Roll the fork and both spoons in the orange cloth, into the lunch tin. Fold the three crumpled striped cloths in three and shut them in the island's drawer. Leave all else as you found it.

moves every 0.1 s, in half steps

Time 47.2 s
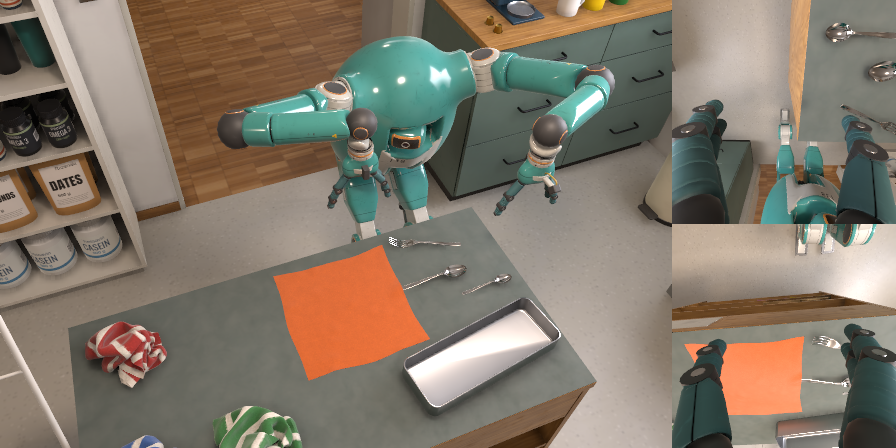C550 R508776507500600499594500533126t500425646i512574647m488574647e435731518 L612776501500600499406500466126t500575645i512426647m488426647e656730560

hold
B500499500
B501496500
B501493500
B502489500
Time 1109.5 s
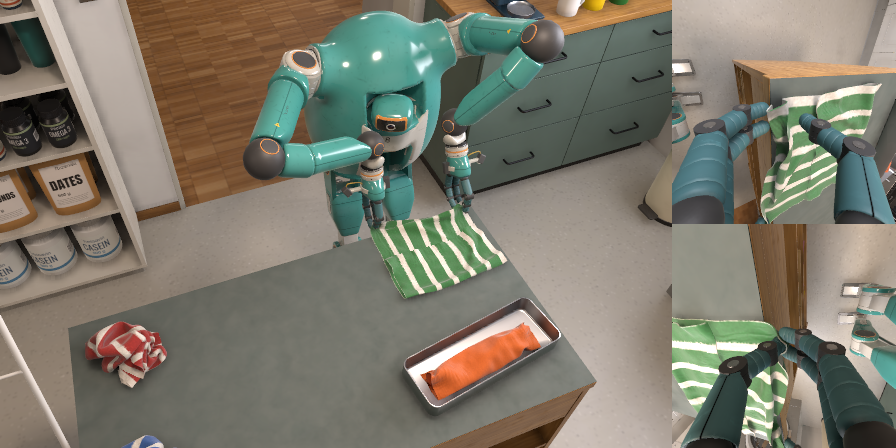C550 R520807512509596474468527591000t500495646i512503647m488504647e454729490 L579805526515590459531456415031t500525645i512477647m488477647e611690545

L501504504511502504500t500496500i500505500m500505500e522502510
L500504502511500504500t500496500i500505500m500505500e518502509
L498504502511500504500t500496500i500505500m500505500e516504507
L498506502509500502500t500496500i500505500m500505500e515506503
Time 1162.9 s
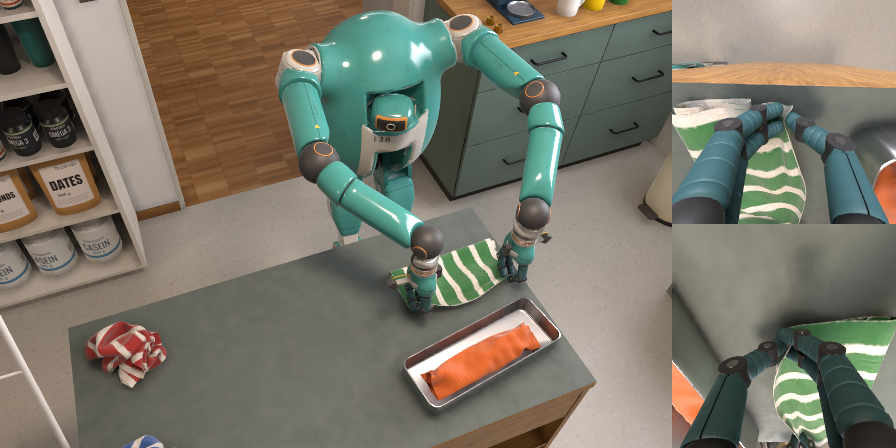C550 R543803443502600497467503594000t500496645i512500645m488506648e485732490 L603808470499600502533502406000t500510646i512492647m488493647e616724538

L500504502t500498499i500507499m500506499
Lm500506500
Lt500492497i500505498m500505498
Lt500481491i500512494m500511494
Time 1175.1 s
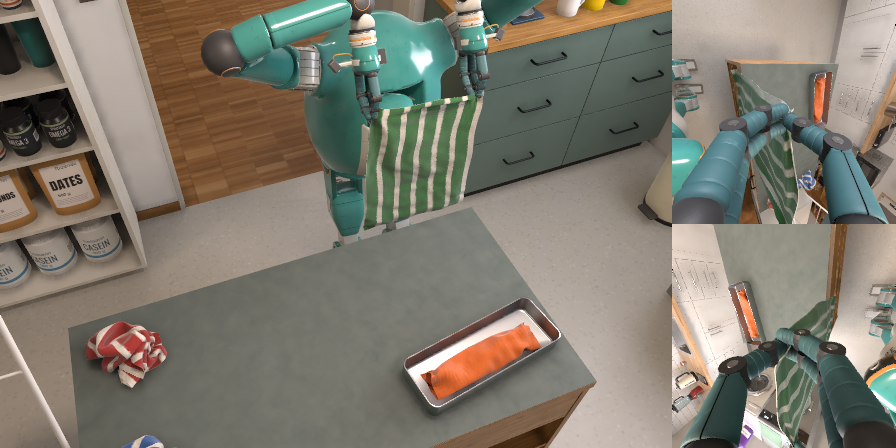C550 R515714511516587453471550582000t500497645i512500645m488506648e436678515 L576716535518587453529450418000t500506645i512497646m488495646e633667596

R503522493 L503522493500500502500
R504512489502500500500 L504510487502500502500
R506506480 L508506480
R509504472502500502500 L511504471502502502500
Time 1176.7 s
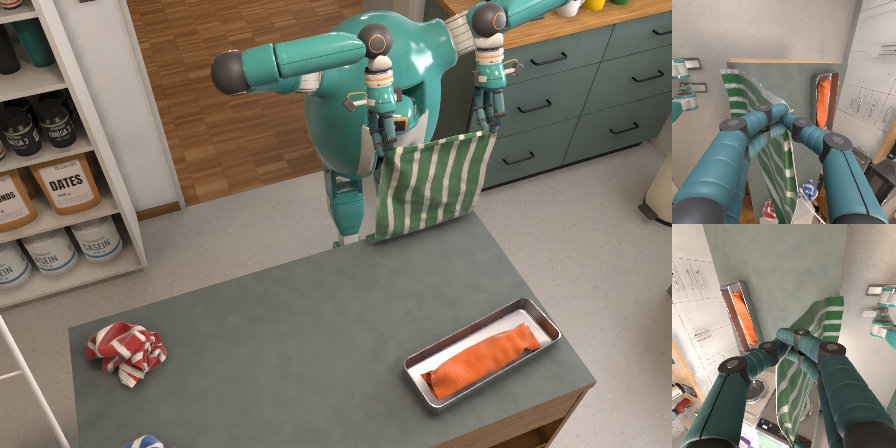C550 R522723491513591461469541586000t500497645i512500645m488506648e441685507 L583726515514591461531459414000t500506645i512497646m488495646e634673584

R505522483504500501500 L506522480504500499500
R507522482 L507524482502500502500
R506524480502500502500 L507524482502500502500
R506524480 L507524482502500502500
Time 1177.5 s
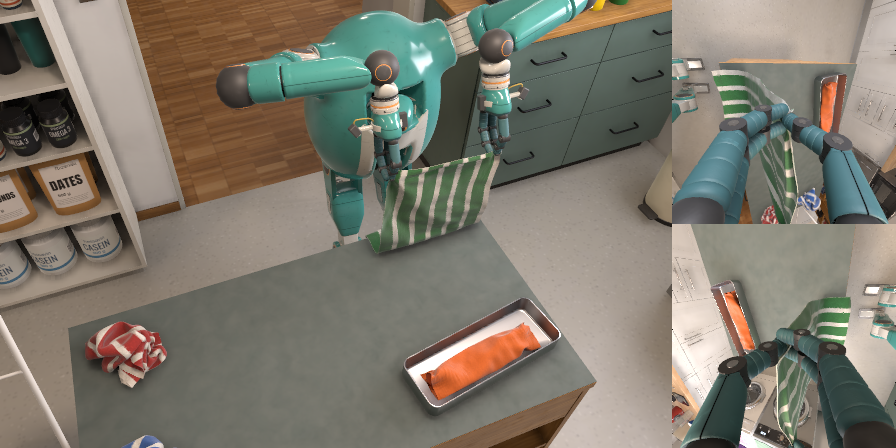C550 R525733483512593466469536588000t500497645i512500645m488506648e443690503 L586736506512593466531464412000t500506645i512497646m488495646e635677577

R506522480502500502500 L508520480502500500500
R506520480 L507520482502500500500
R506520480502500500500 L506522480502500502500
R507520482502500500500 L508520480502500502500e495506487
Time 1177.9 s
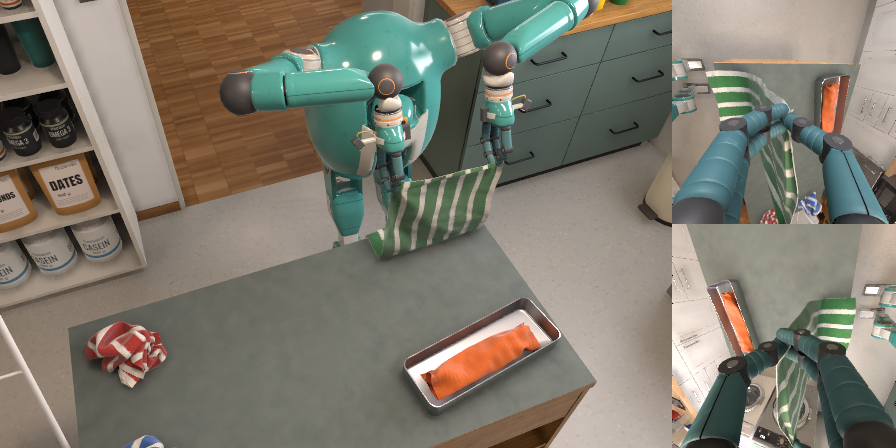C550 R526738479512594468469534588000t500497645i512500645m488506648e445692501 L588740502511594468531466412000t500506645i512497646m488495646e635680574

R506520480502500502500 L508520480502500502500
R506520480502500502500 L507520482502500500500
R506520480502500502500 L507522482502500500500
R506520480502500502500 L506520480502500502500
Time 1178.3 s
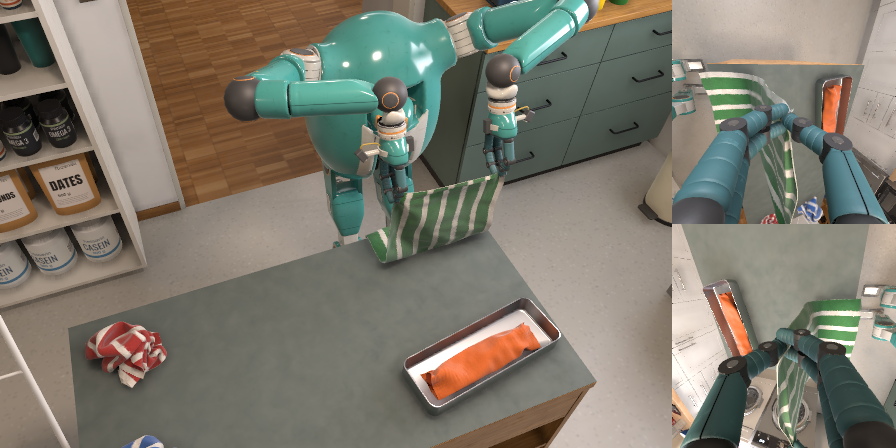C550 R528742474510595469468532589000t500497645i512500645m488506648e447695499 L589745498511595469532467411000t500506645i512497646m488495646e634682571

R506520480502500500500 L506520480502500502500
R506520480502502500500 L506518480502500502500
R504512489 L504510489
hold
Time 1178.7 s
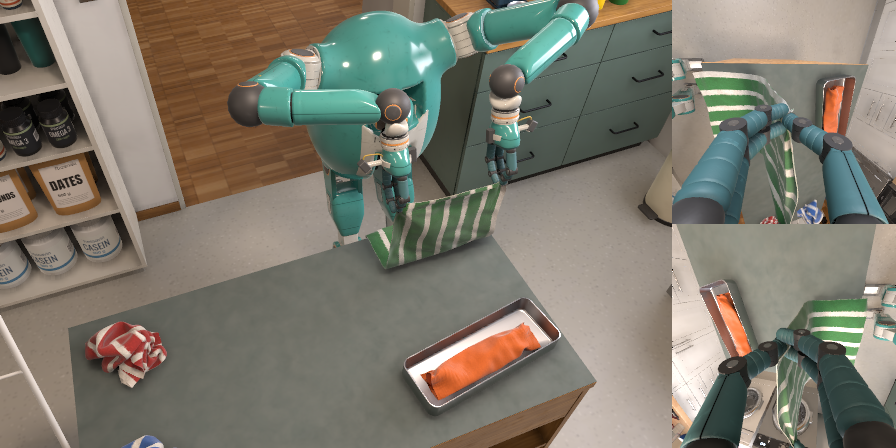C550 R529745471510595471469531590000t500497645i512500645m488506648e449697498 L590748495510595471532469410000t500506645i512497646m488495646e634684568

hold
L500500500
hold
hold
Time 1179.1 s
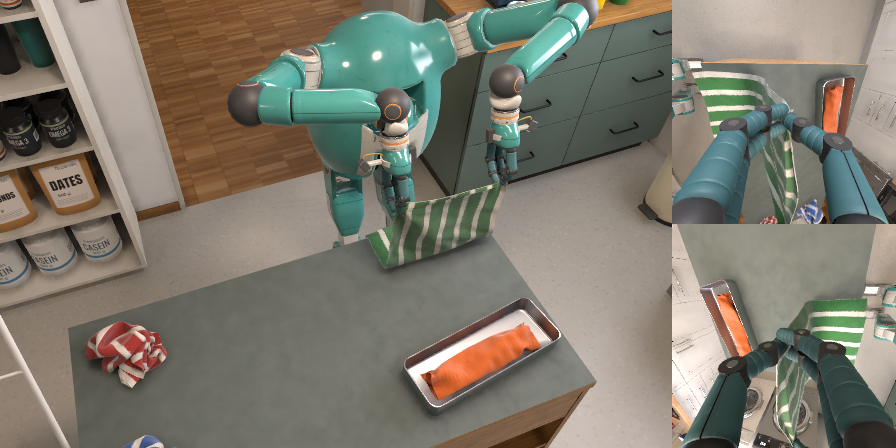C550 R529745471510595471469531590000t500497645i512500645m488506648e449697498 L590748495510595471532469410000t500506645i512497646m488495646e634684568

R498500500
hold
hold
hold
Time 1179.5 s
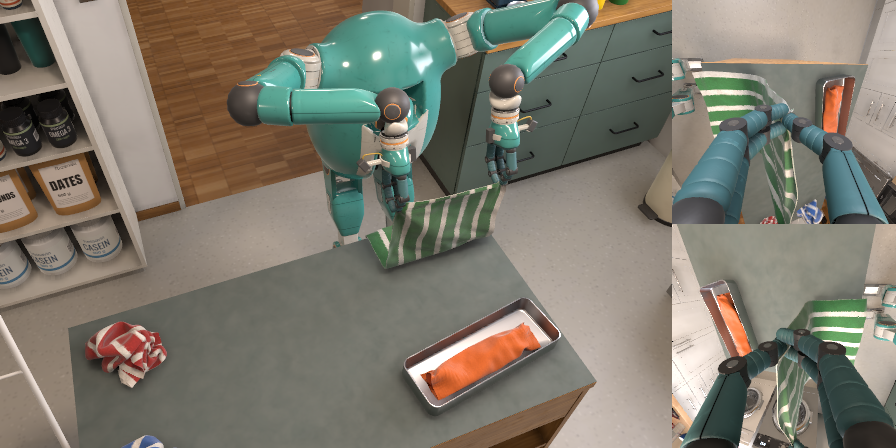C550 R529745471510595471469531590000t500497645i512500645m488506648e449697498 L590748495510595471532469410000t500506645i512497646m488495646e634684568

hold
hold
hold
hold
R502510491502500502500 L505510493502500500500
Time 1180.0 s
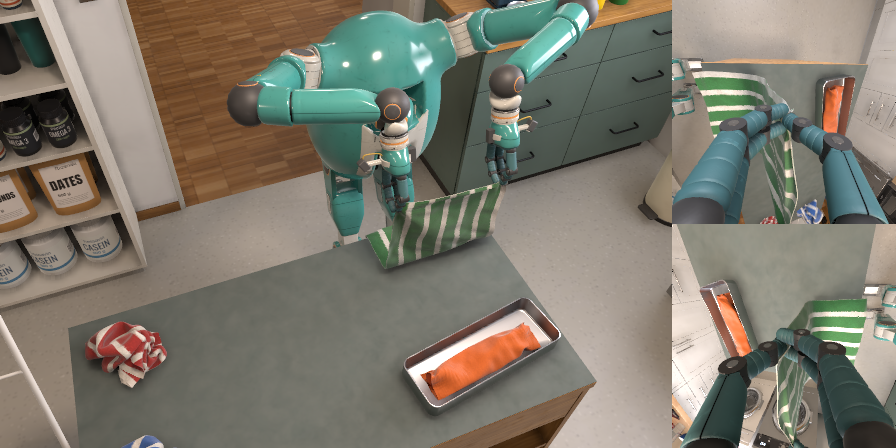C550 R529745471510595471469531590000t500497645i512500645m488506648e449697498 L590748495510595471532469410000t500506645i512497646m488495646e634684568

R507518482 L507518484504500499500
R510524478502500502500 L508524478504500501500
R510522478504498501500 L510522478
R508524480 L510520480502500502500
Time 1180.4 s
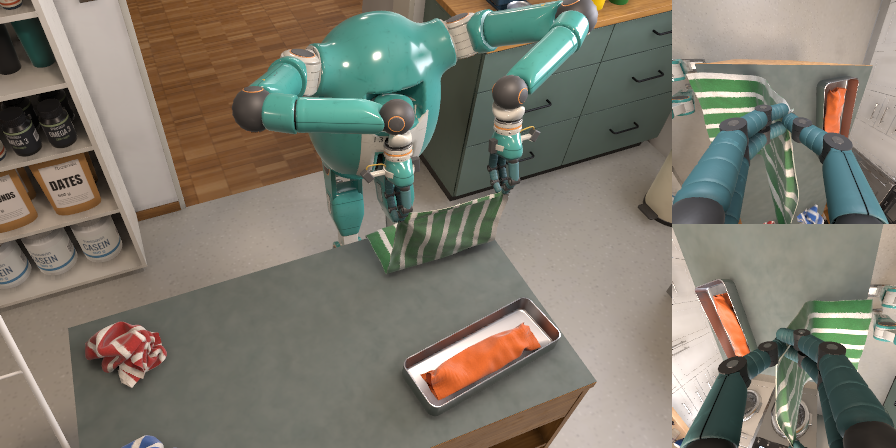C550 R531750467509596473468528590000t500497645i512500645m488506648e452700496 L592752491510596473532471410000t500506645i512497646m488495646e633687565

R508522480502500500500 L509520482
R508522480502500500500 L507522482502500500500
R508522480502500502500e513506495 L508522480504500499500
R506522478502500502500 L508522480504500501500
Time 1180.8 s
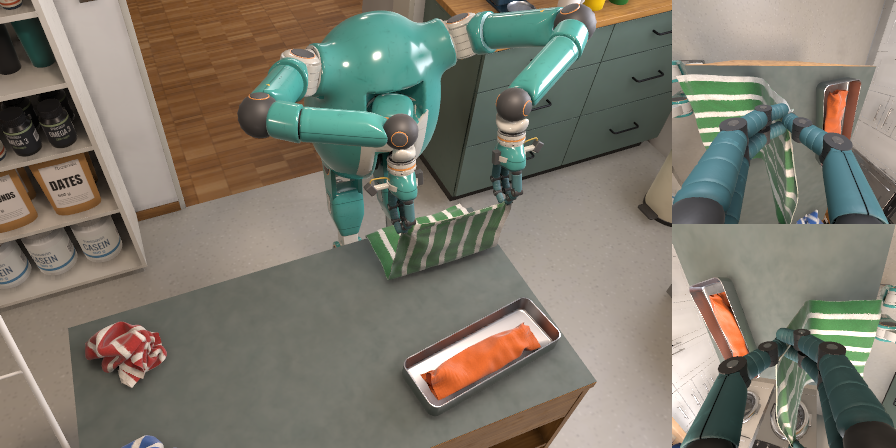C550 R532755463509596475467526591000t500497645i512500645m488506648e454702495 L594757487510596475532474409000t500506645i512497646m488495646e632690561

R508522478504500501500 L506522480
R508524480 L506522480502500502500
R506524480502500502500 L508522480
R506524480 L508520480502500502500
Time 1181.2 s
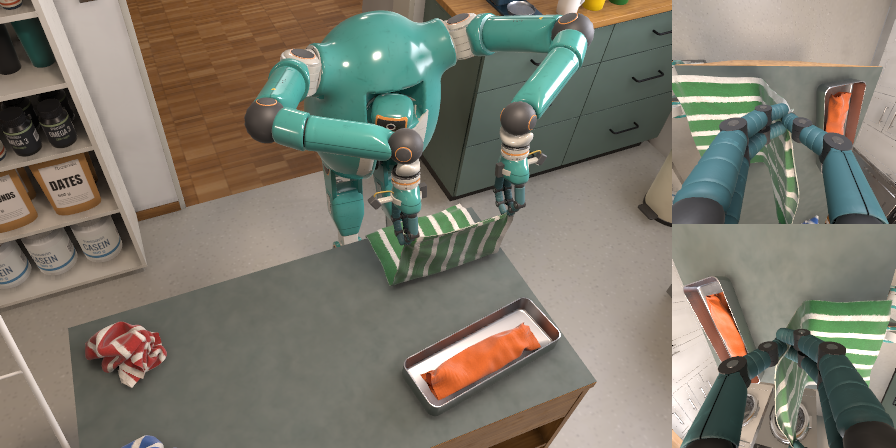C550 R534760458508597478467524591000t500497645i512500645m488506648e458705493 L596762482508597477532476408000t500506645i512497646m488495646e631693558

R506524478502500500500 L506520480
R506524480502500500500 L506522480502500500500
R506524480502500502500 L506522480502500500500
R506522480502500502500 L509522482502500502500
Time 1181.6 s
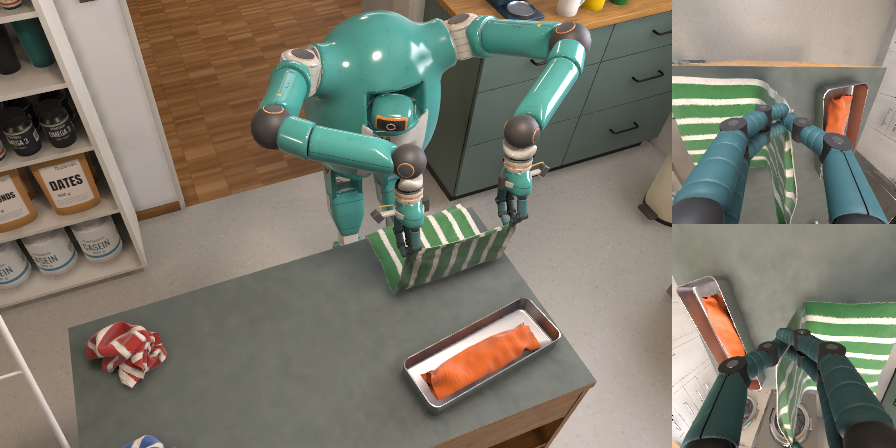C550 R536765454507598479467522592000t500497645i512500645m488505648e461708492 L597767478508598479532478408000t500506645i512497646m488495646e629697554

R506524480 L509522482502500502500
R506524478502500500500 L506522480
R506524478502500502500 L506522480502500500500
R508522480502500502500 L508522480502500500500
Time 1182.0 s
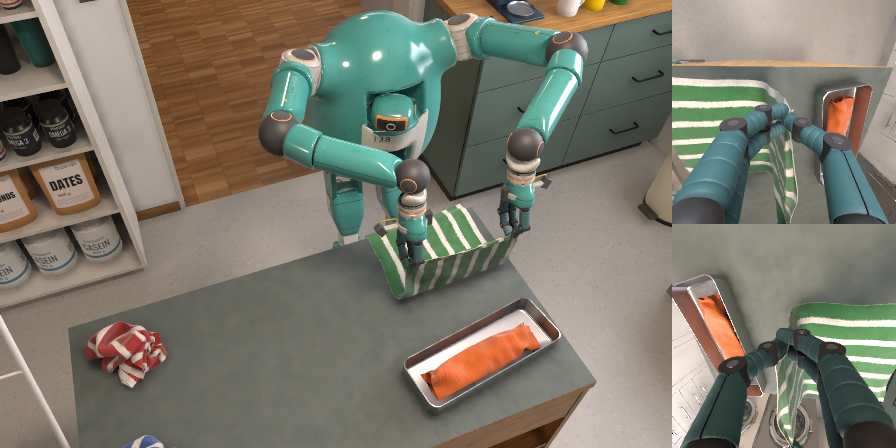C550 R537770449506598481467520592000t500497645i512500645m488505648e465712491 L599772474507598481533480408000t500506645i512497646m488496646e628701551

R508522480 L508522480502500502500
R506522478502500502500 L508520480502500502500
R507522474 L508518478502500500500
R507522472 L508520476502500500500
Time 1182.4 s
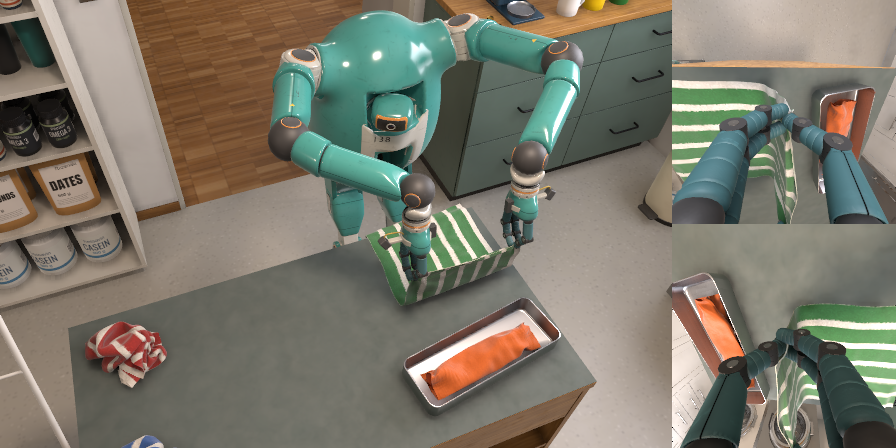C550 R539775445506598483466518593000t500497645i512500645m488505648e470715490 L600776469506598483533482407000t500506645i512497646m488496646e625705547

R507522474502500500500 L510518476
R505512483 L505510485
L501502496500500500500
hold
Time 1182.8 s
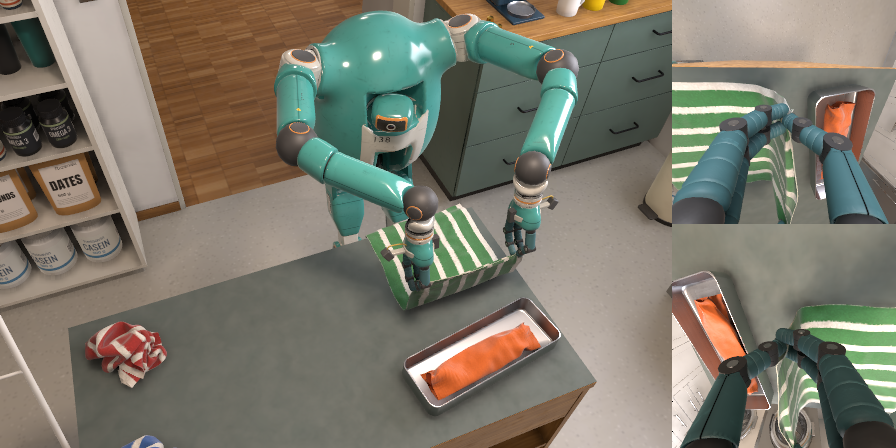C550 R540778441506599484466517593000t500497645i512499645m488505648e473717490 L602779466506598484533483407000t500506645i512497646m488496646e623708545

hold
hold
hold
hold
R502508491 L504508491502500502500
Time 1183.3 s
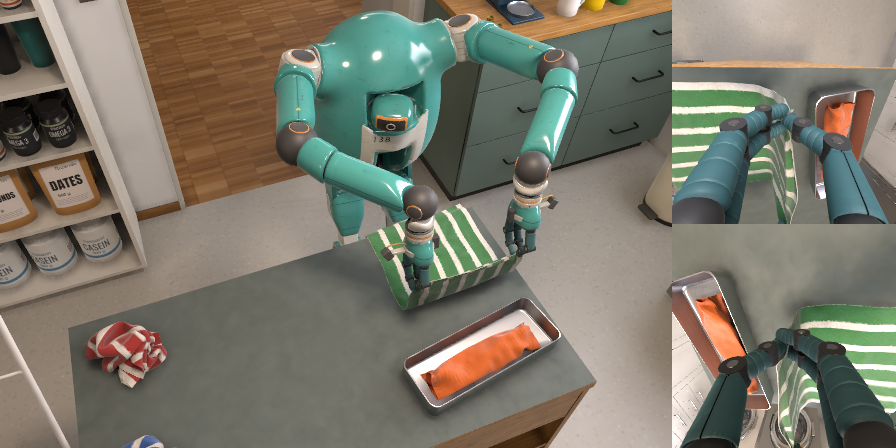C550 R540778441506599484466517593000t500497645i512499645m488505648e473717490 L601779466506598484533483407000t500506645i512497646m488496646e623708545

R505518483502500502500 L505516485
R505526485 L504524487
R503524493 L503524493
R497524505498500498500 L499524506498500498500
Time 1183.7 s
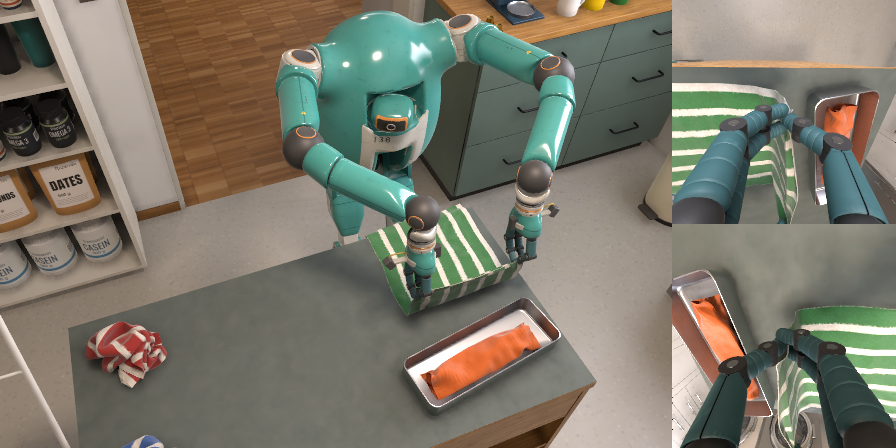C550 R541783438505599485466515593000t500497645i512499645m488505648e476720489 L602783464505599485533484407000t500506645i512497646m488496646e622712543

R495524515494500499500 L495522517496500499500e512492510
R492518522493500497500 L492518524493500497500
R491512526493500497500 L491514528493500497500
R489510529491502498500 L492512530493500497500
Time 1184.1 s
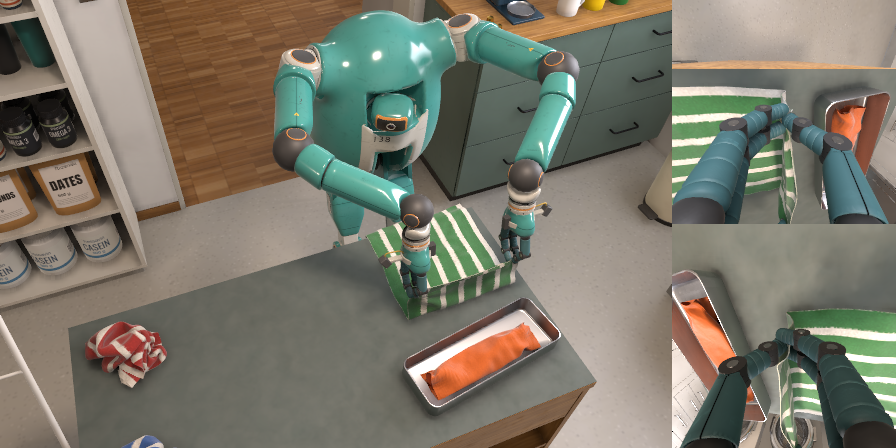C550 R540787443507598481467520592000t500497645i512499645m488505648e470721489 L601787468507598481532479408000t500506645i512497646m488496646e625710546

R488510531491502498500 L490508531493500497500
R488510531493500497500 L490510531491500498500
R489512529493500497500 L492514530491500498500
R491516526491500498500 L491516528493500497500
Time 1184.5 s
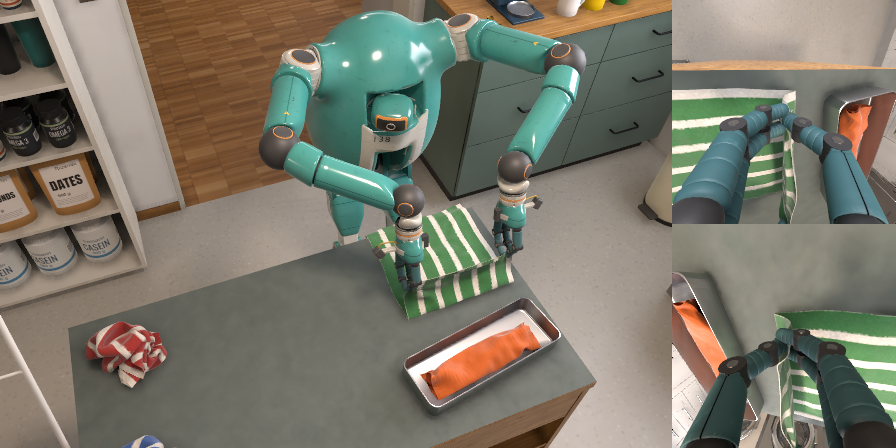C550 R537789449509596475468527591000t500497645i512499645m488505648e463720489 L598790474509596474532473409000t500506645i512497646m488496646e629707549

R490518524491500498500 L493518526493500497500
R490520524493500497500 L493520526491500498500
R490520524493500497500 L493520526491500498500
R490520524491500498500e484498503 L492520524493500497500
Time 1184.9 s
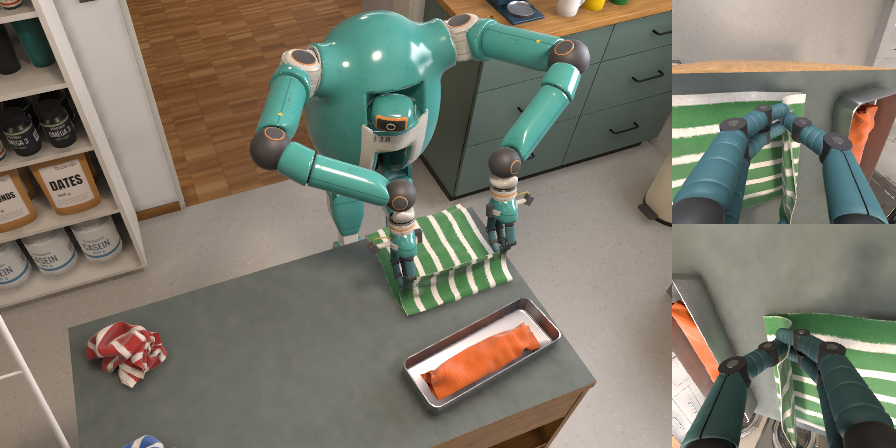C550 R536793454511594469468533589000t500497645i512499645m488505648e458721490 L597794480512594468531466411000t500506645i512497646m488495646e631706552

R490520522491500498500 L492522524493500497500
R490522522491500498500 L492524524491500498500
R492524524491500498500 L492524524491500498500
R492522522491500498500 L492522524491500498500
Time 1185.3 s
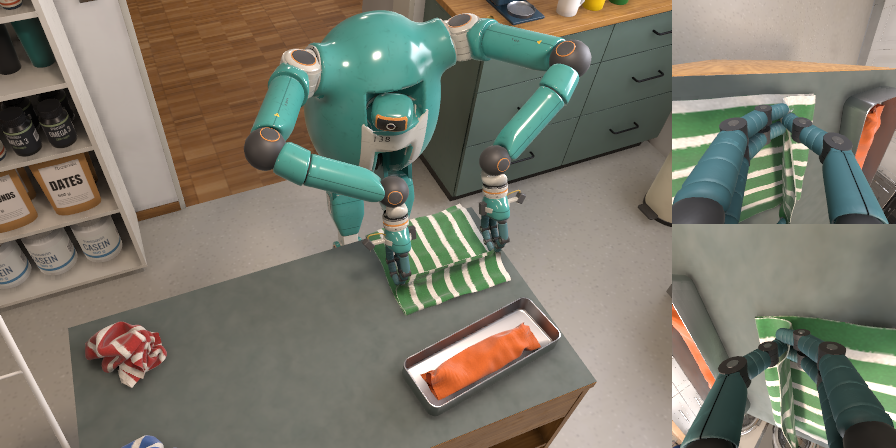C550 R534798459513592463469540586000t500497645i512499645m488505648e455722490 L595799485513592462530460413000t500506645i512497646m488495646e633707552

R492522520491500498500 L494522524491500498500
R492524522491500498500 L494522522491500498500
R492522520491500498500 L494522520493498497500
R494514511 L496514513495498497500
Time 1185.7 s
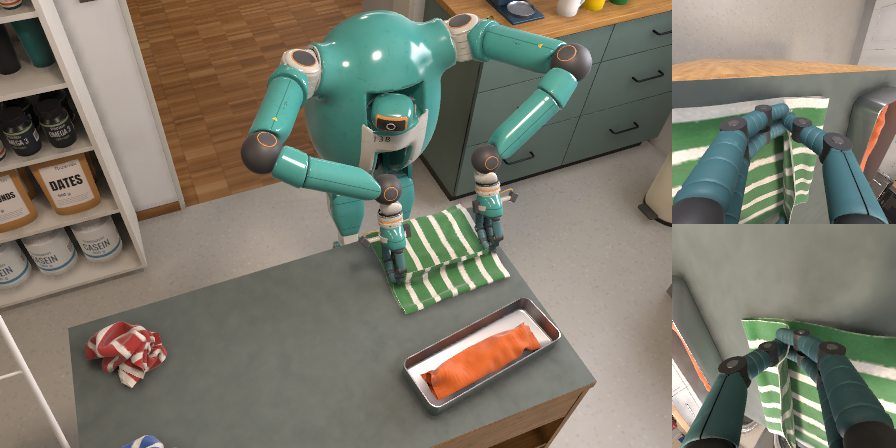C550 R532803464515589457470546584000t500497645i512499645m488505648e453725491 L593803489515589457530454416000t500506645i512497646m488495646e634710553

hold
hold
R500500500
hold
hold
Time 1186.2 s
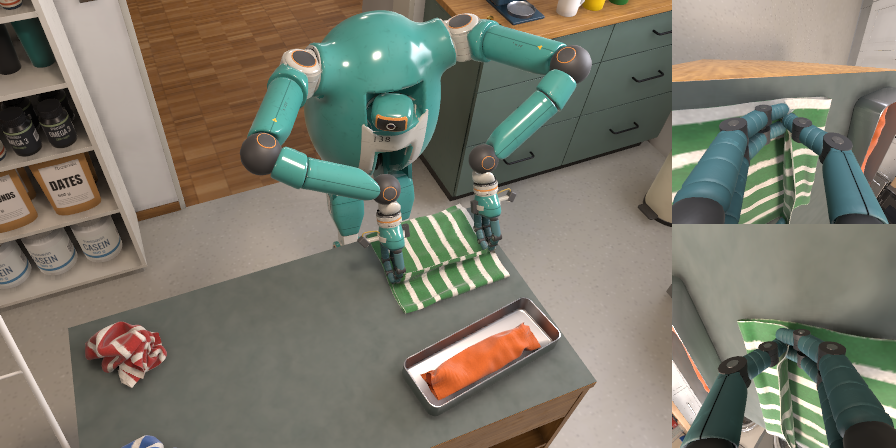C550 R532803464515589456470546583000t500497645i512499645m488505648e453725491 L593804490516588456530453417000t500506645i512497646m488495646e634710552

R498502502498500498500 L500504502
R499504504 L499506504498502500500
R497506507496502499500 L497506507496502499500e500500498
R497504507 L498506509
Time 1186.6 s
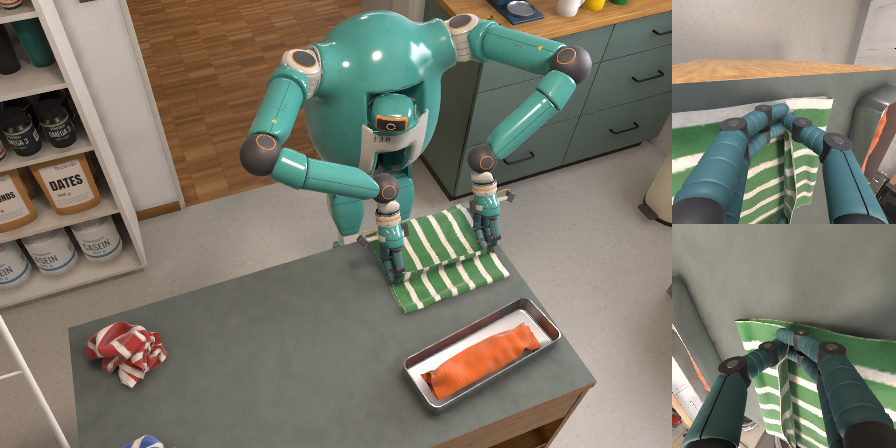C550 R532804465516587454471549582000t500497645i512499645m488505648e452726491 L593805491516587454529451417000t500506645i512497646m488495646e634711552

R497506507496500499500 L497506507498500498500
R499504504 L499504504
R498504502 L499504504498500500500
hold
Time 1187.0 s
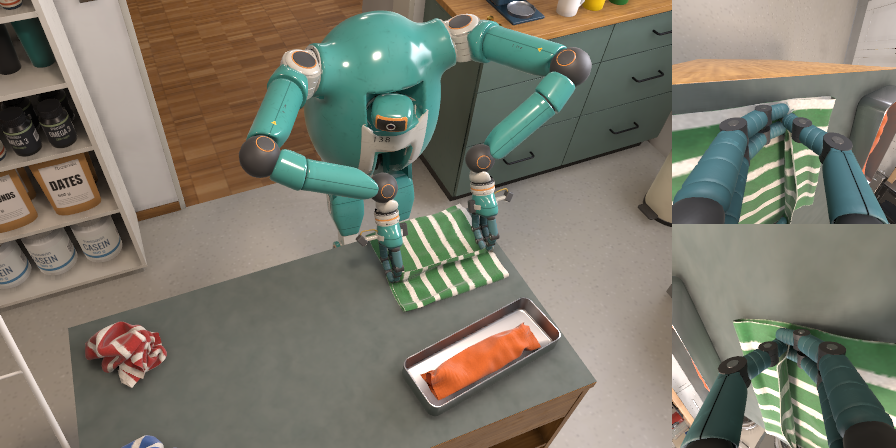C550 R531805466517587453471550582000t500497645i512499645m488505648e452727491 L592806492517587453529450418000t500506645i512497646m488495646e634712552

hold
hold
hold
L500500500
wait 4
R499500504502500502500t500524485i500485492m500478488 L499500504502500502500t500475485i500518490m500520490
R496500509506502501500t500515491i500493496m500486492 L498498509506500501500t500484491i500510494m500512494
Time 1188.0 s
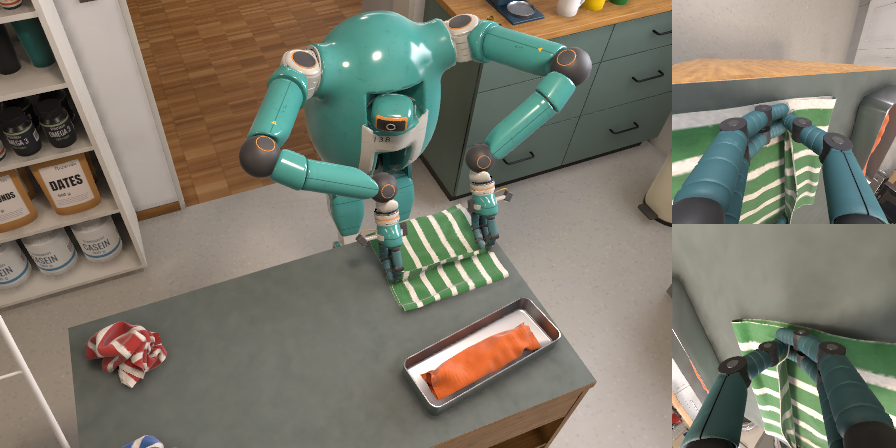C550 R531805467516587454471549582000t500497645i512500645m488505648e452727491 L592806492516587454529451417000t500506645i512497646m488495647e634712552

R496498509506502501500t500498498i500507500m500501497 L498498509507500503500t500500497i500496498m500498498
R496500509507500503500t500487501i500516502m500510499 L496500509507500503500t500510500i500488500m500490500
R498500509507500503500t500485501i500517502m500511499 L498500509507500503500t500512501i500487501m500489500
R498500509507500503500t500485502i500517503m500510500 L498498509507500503500t500512502i500488502m500489501
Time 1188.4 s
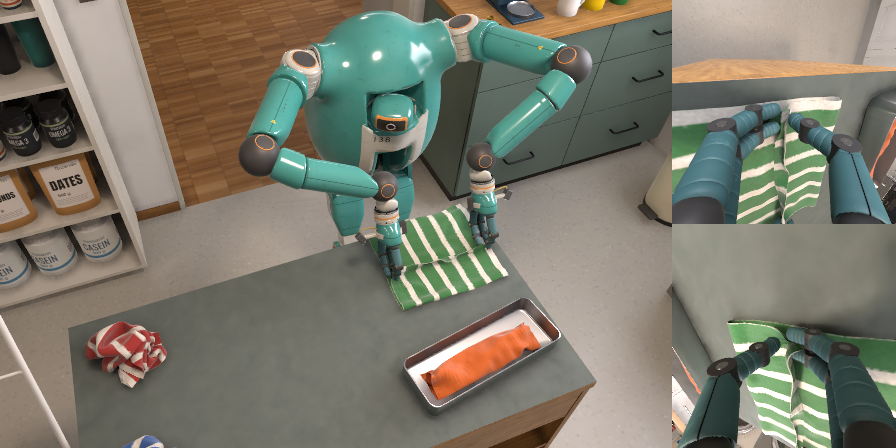C550 R530805469514590459471544585011t500485645i512513646m488514646e452727491 L591806494514590459530456415012t500515645i512486646m488486646e634711553

R498498509507500503500t500494500i500507501m500505500 L495498507507500503500t500505501i500495501m500495501
R498498509509500502500t500499500i500501500m500501500e502488500 L496498509509500502500t500501500i500499500m500499500
R498500509509500502500t500502500i500498500 L496500509509500502500t500499500i500501500
R498500509509500502500 L498500509509500502500
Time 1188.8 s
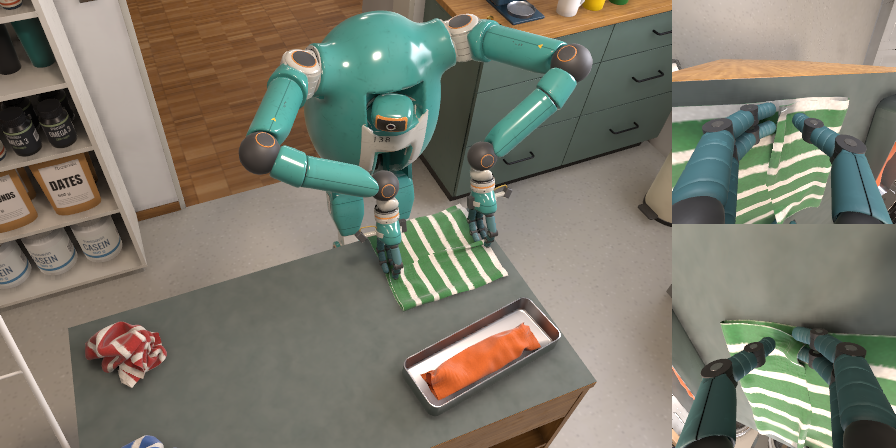C550 R530805471513592464470538587017t500482645i512517646m488517646e452725491 L590806496513593464531462413017t500518646i512483647m488483647e634710553

R498500509509500502500 L498500509509500502500i500501500
R498500509509500502500 L497500507509500502500
R496500509509500504500 L495500507509500502500
R498500509509500504500 L496500509509500504500
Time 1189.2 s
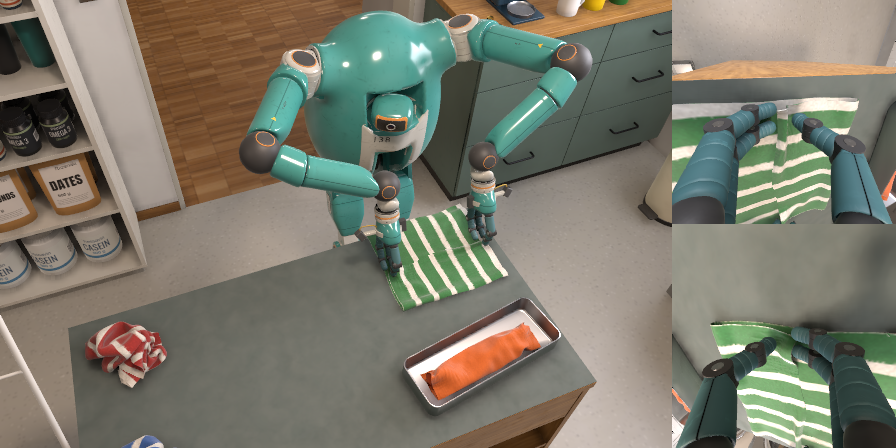C550 R529805473510595470469531590016t500483645i512516647m488516646e452724491 L589806498511595470531469410017t500518646i512484647m488484646e634709553

R498500509509500502500 L498500509507500503500
R498500509506500501500 L498500509507500503500e496492501
R496500509504500501500 L496500511
R496500509 L496498509504500501500
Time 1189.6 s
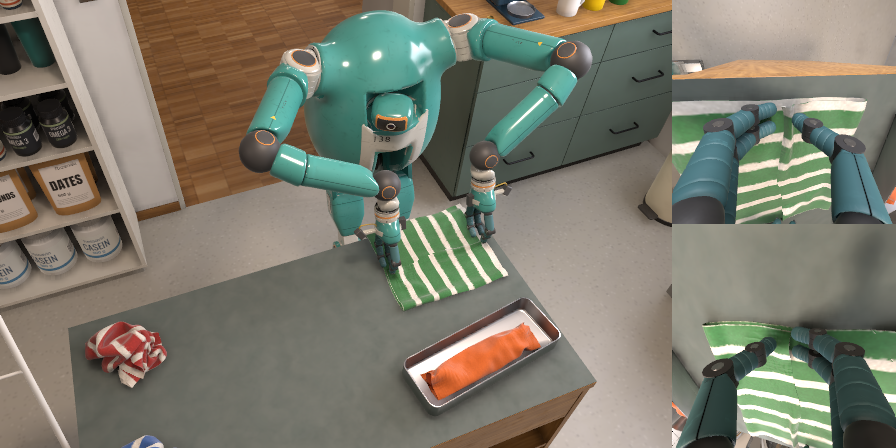C550 R528805475509596474469527591016t500483645i512516647m488516646e452724491 L589806500509596474532473409017t500518646i512484647m488484646e633708553

R496500511502500502500 L498502511
R498498509502500502500 L498498509
R498498509 L498498509502500500500
R498498509502500500500 L498498509
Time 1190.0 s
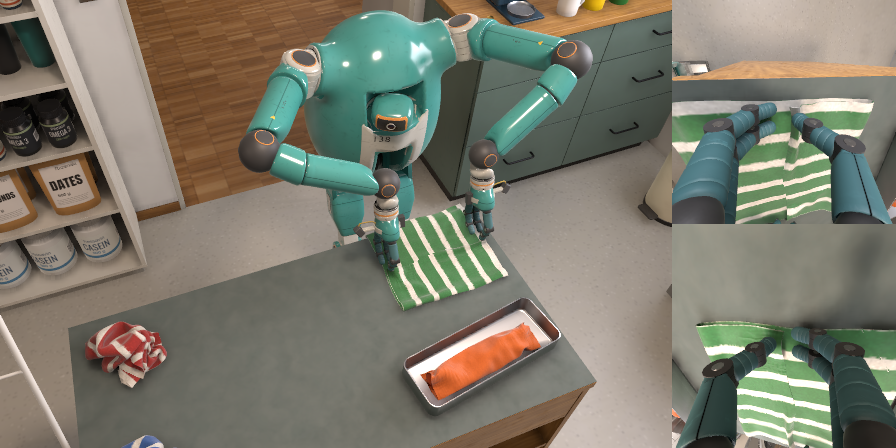C550 R527805477508597475468526591016t500483645i512516647m488516646e452724491 L588806503509597476532475409017t500518646i512484647m488484646e634708553

R496498509502500502500 L496498509502500502500
R498500509502500502500 L498498509
R499500506 L499500506
hold
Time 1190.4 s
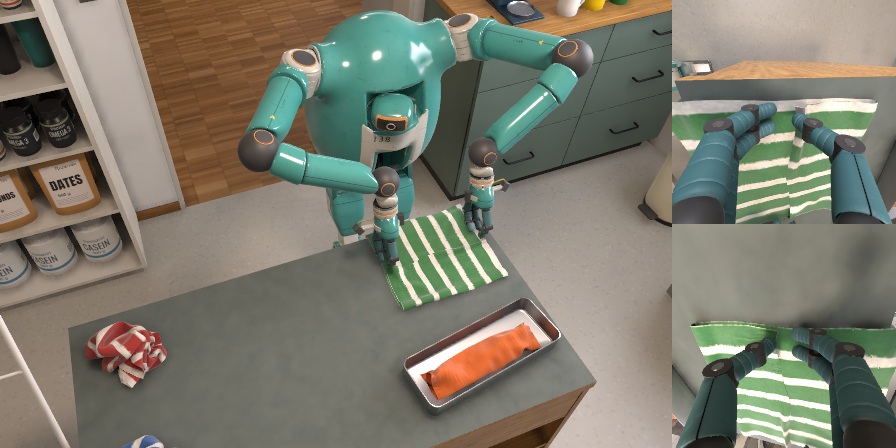C550 R527805479508597477468525592016t500483645i512516647m488516646e452724491 L588805504508597477532476409017t500518646i512484647m488484646e634707554

hold
hold
Le493492495
Le486480492
Le480474492
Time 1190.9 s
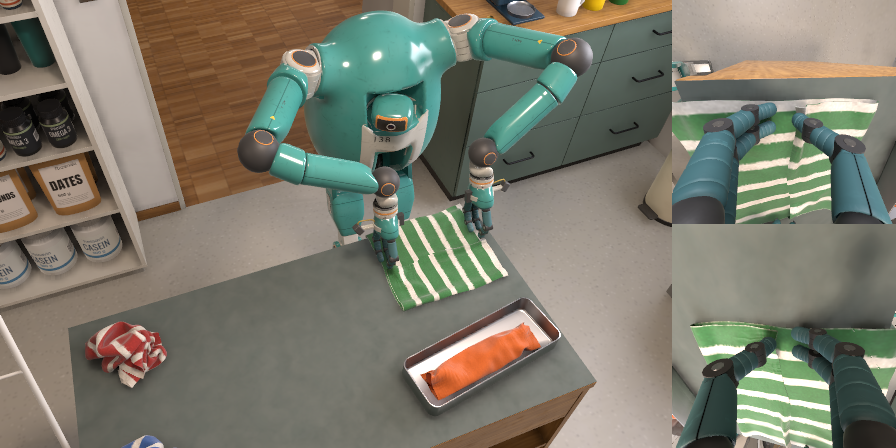C550 R527805479508597477468524592016t500483645i512516647m488516646e452724491 L588806504508597477532476408017t500518646i512484647m488484646e633705553

Re502490502 Le480474494
Re513468502
Re521452502
Re525444503
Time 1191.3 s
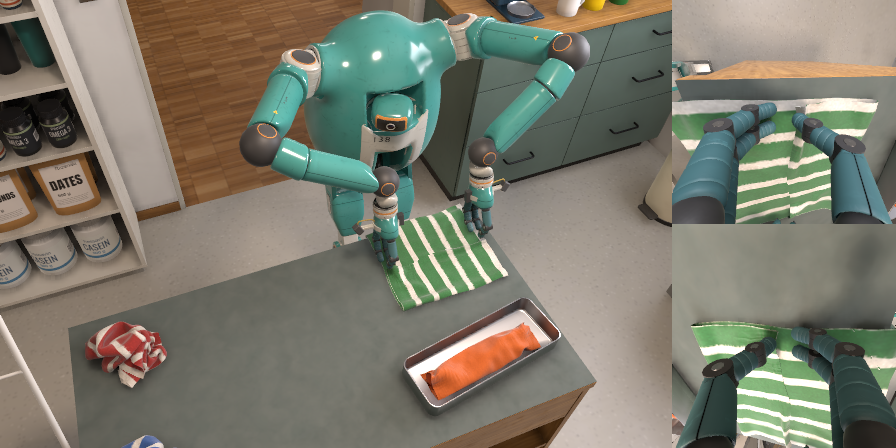C550 R527805479508597477468525592016t500483645i512516647m488516646e454718491 L588805504508597477532476408017t500518646i512484647m488484646e630702552

Re529444504
R500500500e532444506
Re534446508
Re537446511
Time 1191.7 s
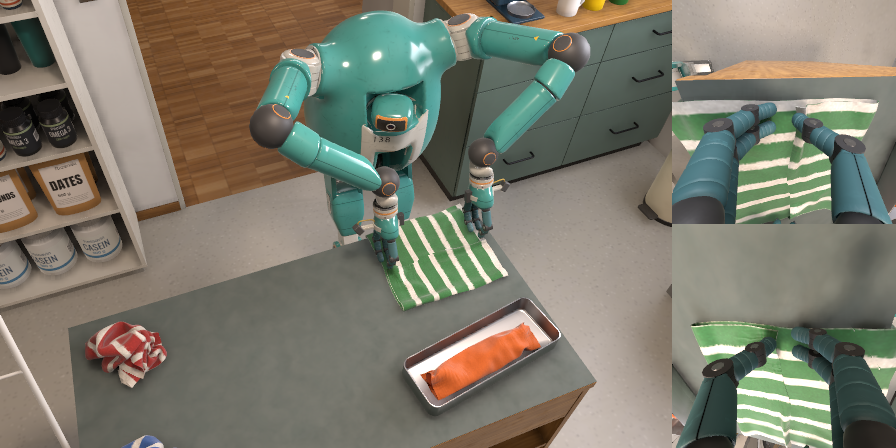C550 R527805479508597477468525592016t500483645i512516647m488516646e461706492 L588805504508597477532476408017t500518646i512484647m488484646e630702552

Re541450514
Re544448516
Re548452517
R498500509t500492500i500508500m500507500e533464514 L497500507t500507500i500492500m500493500
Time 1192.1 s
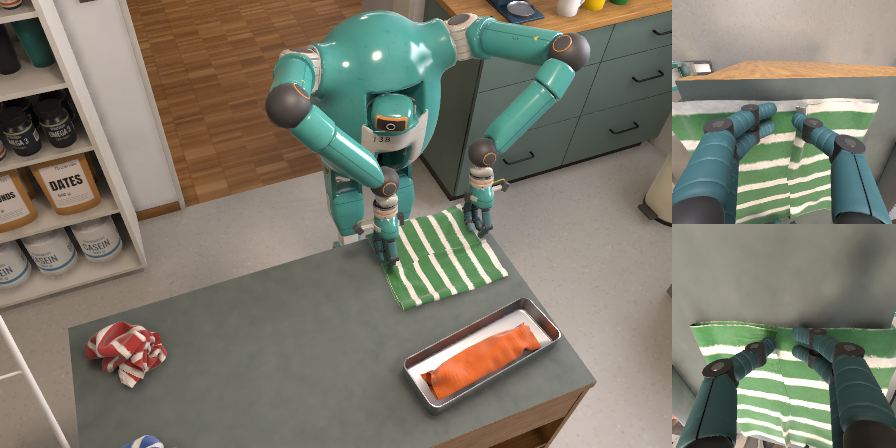C550 R527805479508597477468524592016t500483645i512516647m488516646e470695496 L588806504508597477532476408017t500518646i512484647m488484646e630702552

R494488522498498498500t500490500i500510500m500510500e504476511 L492488520496500499500t500510500i500490500m500490500e508498509
R488488535495498497500 L486488533493500497500
R489488537493500497500m500505500 L485488540493500497500m500495500
R489490537494500499500 L487490537493500497500
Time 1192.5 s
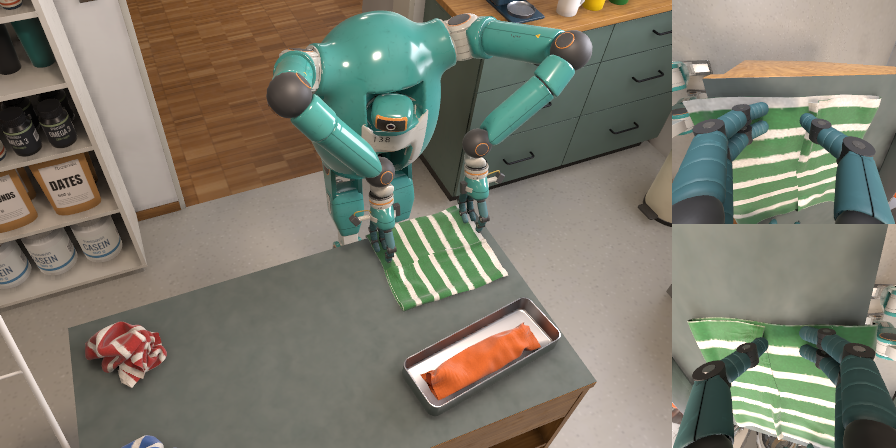C550 R525803485510596474468528591035t500473646i512525647m488525646e470691498 L585803510509596473532472409035t500527646i512475647m488474647e632701554

R489494537494500499500 L487496537495500497500
R489498539493500497500 L485498538496500499500
R487500539493500497500 L485500540494500499500
R487500539493500497500e500502500 L487500539493500497500e495500495
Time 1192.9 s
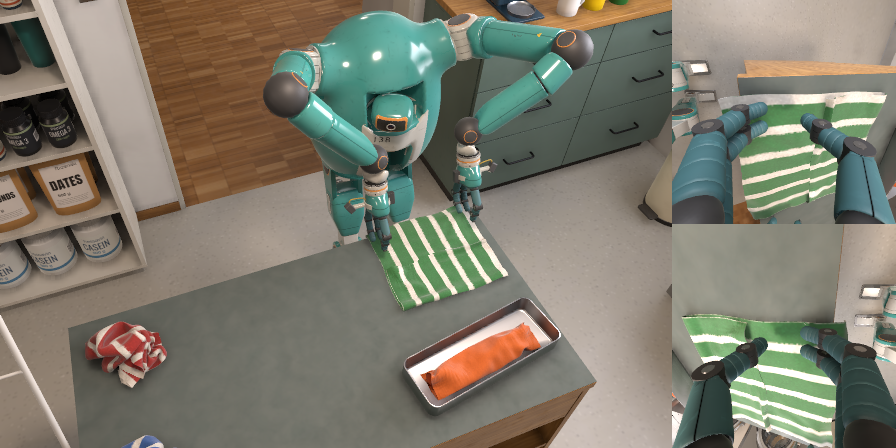C550 R522802493511594469468533589036t500473646i512526647m488526646e468691498 L582802519511594469531467411036t500527646i512474647m488474647e633702555

R490500541494500499500 L487500539493500497500
R488502541494500499500 L485500538493500497500
R487506539494500499500 L487504537493500497500
R490506531493500497500 L490506531493500497500e489512486
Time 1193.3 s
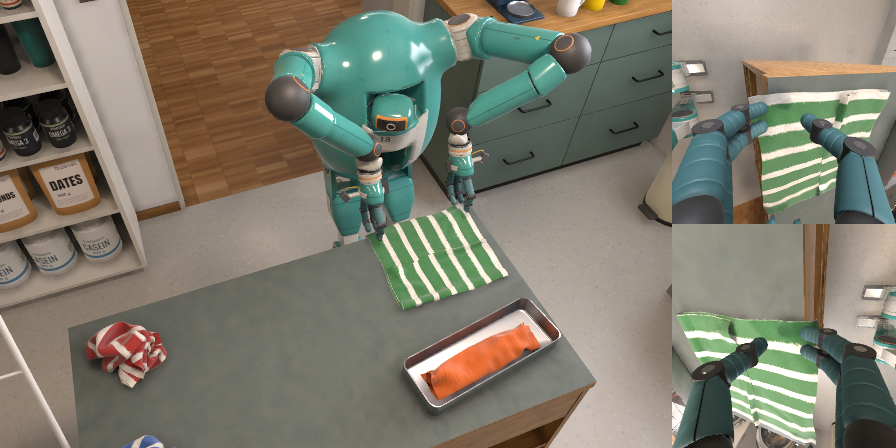C550 R519802502512593464469538587036t500473646i512526647m488526646e469693497 L579803527513592464530462413036t500527646i512474647m488474647e631703553

R494506522 L492508522e485504487
R495508515498500498500 L495506515498500498500e485500487
R510510520497498496500e559482511 L476508511496502503500e437464469
R517514525499496494500e640432550 L465512511495504507500e350402452
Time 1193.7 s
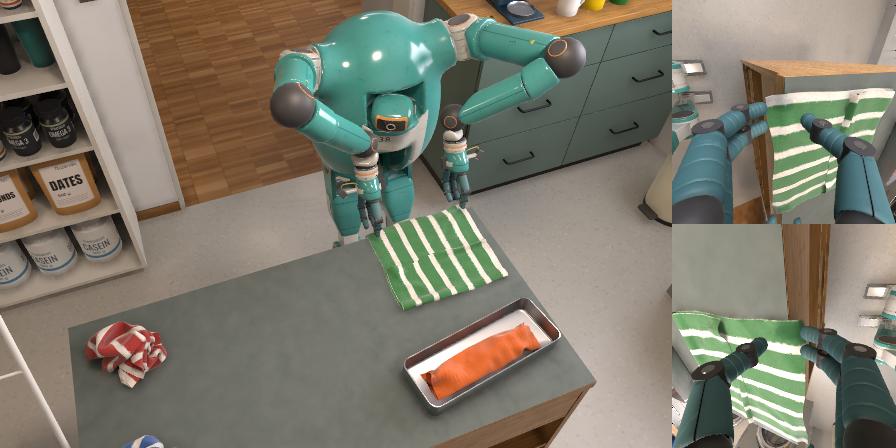C550 R519804506515591462470541586036t500473646i512526647m488526646e475694496 L576805531512591461530459414036t500527646i512474647m488474647e624701548

R496506513498498498500e682402597 L498504511498500498500e282362469
R475502499499504504500e629434587 L529500513502494491500e330404496
R483496495499504504500e551472543 L523494504e428460508
R498500498500502502500 Le484490503
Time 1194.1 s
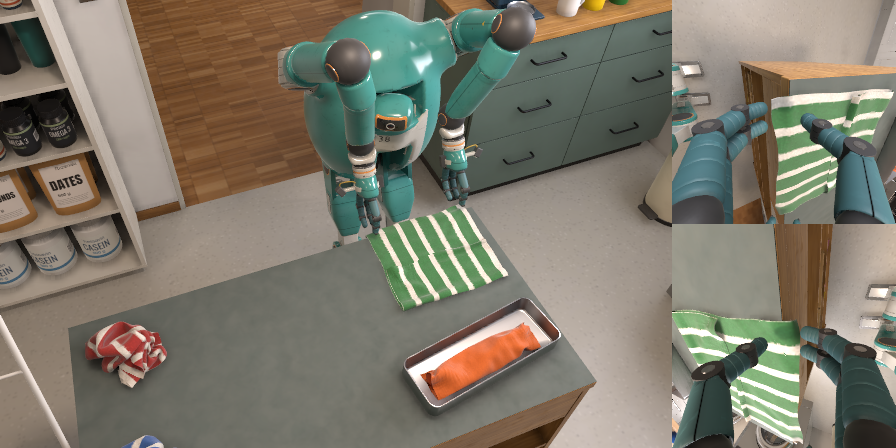C550 R517805508515591460469542585036t500473646i512526647m488526646e501680512 L577805533514590460530457414036t500527646i512474647m488474647e592682544

L502502498
hold
hold
R501506496496500499500t500494500i500506500m500506500 L499504496496500499500t500505500i500494500m500494500
